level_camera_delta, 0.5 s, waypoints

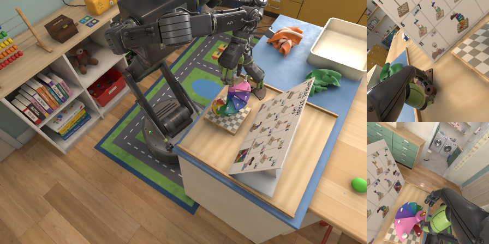R 158 682 638, 12 99 -10, -68 1 -74, 46, tips 15 16 124, 24 78 126, 6 77 125, -10 41 66, -21 39 60. L 296 922 791, 0 100 0, -79 0 62, 23, tips 15 -27 124, 23 -65 125, 7 -65 125, -10 -40 63, -21 -39 57. Base. Camera 1713, -5 84 54, 100 6 0

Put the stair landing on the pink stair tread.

R491485492500493499501t500500500i500500500m500500500r500500500l500500500 L500500500500500500485t500492499i500504500m499505499r500500494l501499495
